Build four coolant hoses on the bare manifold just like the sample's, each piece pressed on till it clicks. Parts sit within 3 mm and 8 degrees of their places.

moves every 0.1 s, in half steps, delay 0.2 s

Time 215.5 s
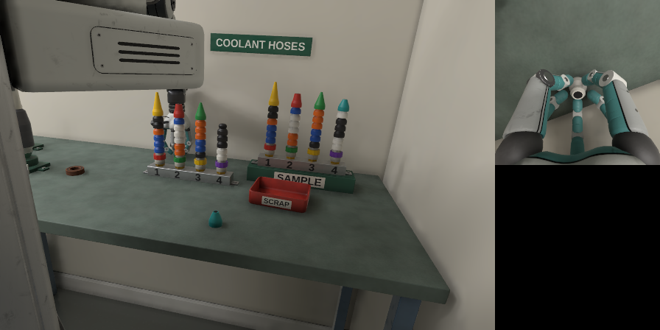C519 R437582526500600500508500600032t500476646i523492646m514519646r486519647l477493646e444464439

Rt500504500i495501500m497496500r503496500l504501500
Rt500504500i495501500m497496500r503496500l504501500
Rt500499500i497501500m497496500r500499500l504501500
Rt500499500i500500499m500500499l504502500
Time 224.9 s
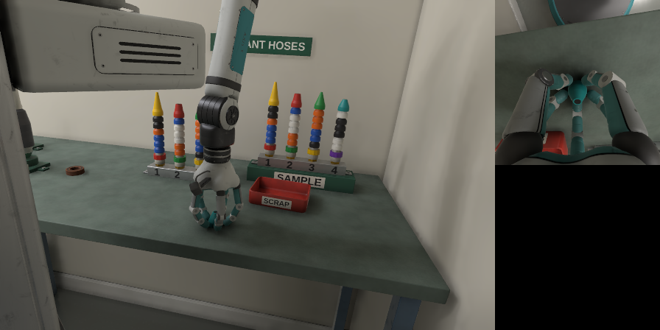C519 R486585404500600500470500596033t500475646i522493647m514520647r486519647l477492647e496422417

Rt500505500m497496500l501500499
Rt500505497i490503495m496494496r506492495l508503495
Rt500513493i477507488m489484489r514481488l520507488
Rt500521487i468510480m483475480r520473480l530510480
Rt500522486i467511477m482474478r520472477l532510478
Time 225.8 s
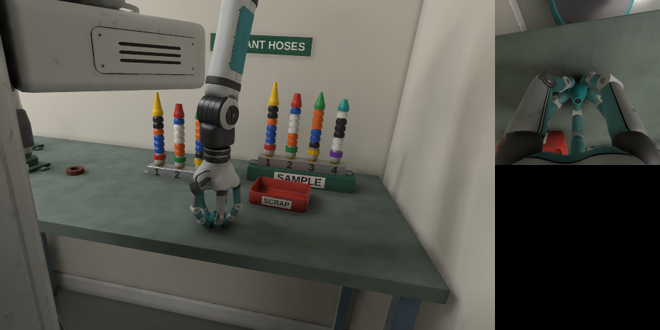C519 R486584404500600500470500596026t500479646i520494647m512517646r488516646l480494646e495420416

R497436547
R497430565500502500500
R497426575
R497422579500502500500
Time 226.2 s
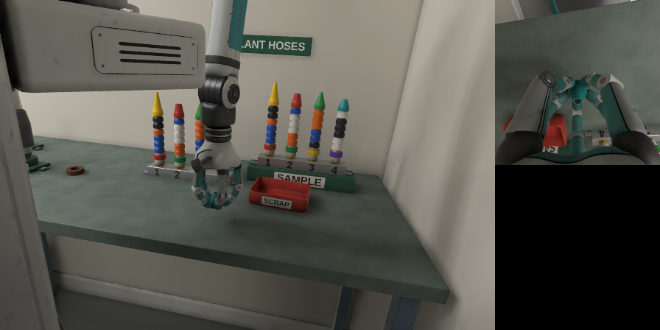C519 R486571412500600500471500596026t500479646i520494647m512517646r487516646l480494646e485405412

R499422579500504500500
R497424579
R497424581502504500500
R497422581r521474478
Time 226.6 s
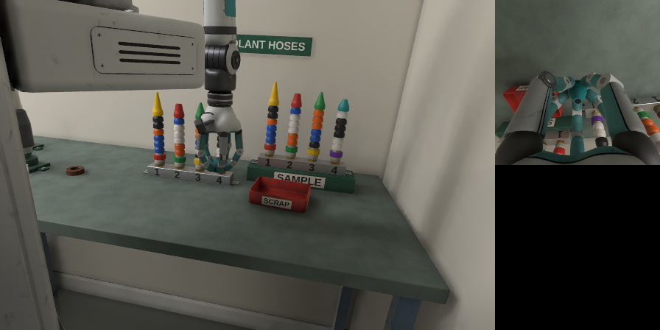C519 R486554429500600500473500596026t500479646i520494647m512517646r487516646l480494646e473392404

R497422579500502502500
R497424581500502502500
R497430581500504500500
R497448581
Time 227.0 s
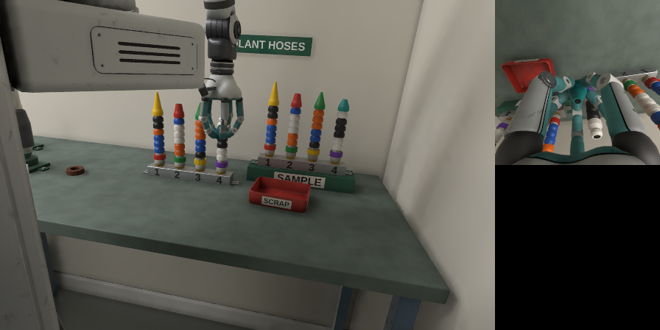C519 R485538448500600500475500597026t500479646i520494647m512517646r488516646l481494646e467387399

R499470575500502500500
R499496559
R498514538502502500500
R500512516
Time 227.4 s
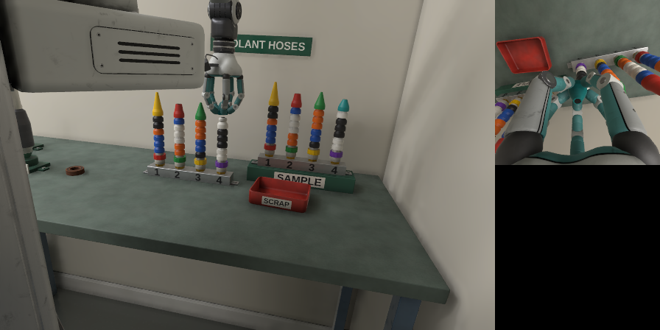C519 R484528465500600499477501597026t500479646i520494647m512517646r488516646l481494646e465389403

hold
hold
hold
R500510498
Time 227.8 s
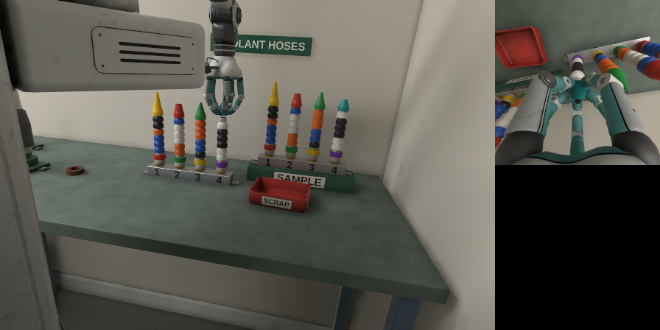C519 R484530469500600500478500597026t500479646i520494647m512517646r488516646l481494646e466390405

R502520498
R502520496
R500514496m481474478r521475479l530508480
R500512496
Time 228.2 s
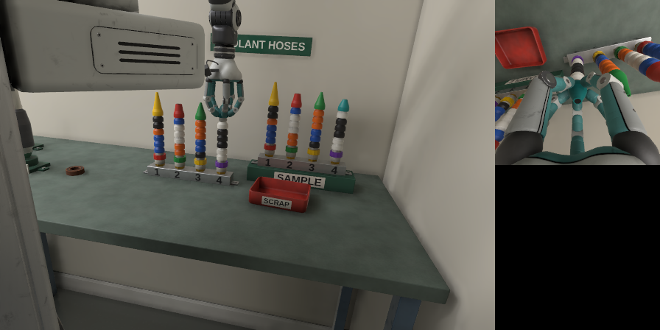C519 R484534469500600500478500597026t500479646i520494647m512517646r488516646l481494646e466392407

R500514496
R500522496
R500530496
R499530494m482475479r520473477l530510479
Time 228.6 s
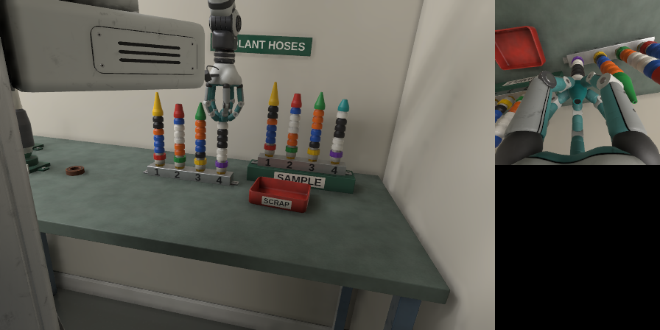C519 R484536469501600501478499597026t500479646i520494647m512517646r488517646l480494646e467393408

hold
hold
R501510494
R501494494
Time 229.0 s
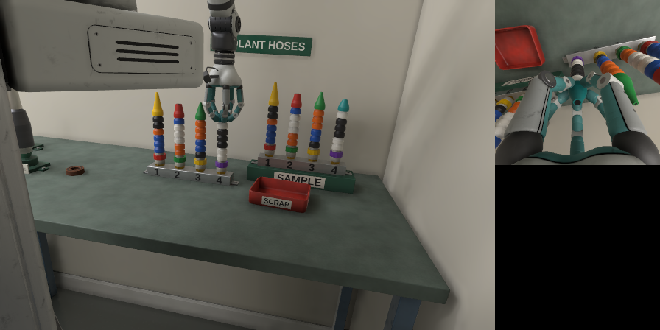C519 R484536469501600501478499597026t500479645i520494646m512517645r487516646l480494646e467394408

R502494496
R500494496
hold
hold
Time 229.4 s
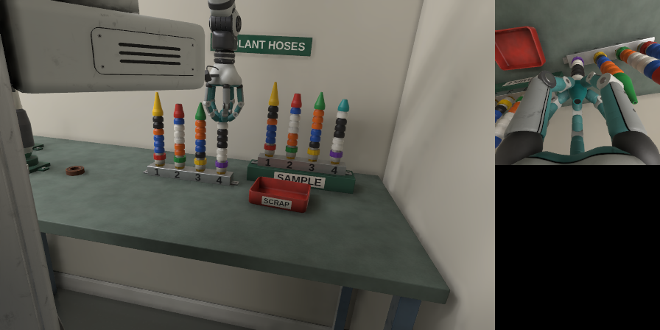C519 R484536469500600500478500597026t500479645i520494646m512517646r488516646l480494646e466393407

Rt500504497i485505491m493490493r509488491l513504492
Rt500490500i505498500m503505500r497505500l495498500
Rt500492498
Rt500492497i506499499m503505499r497505499l494499499
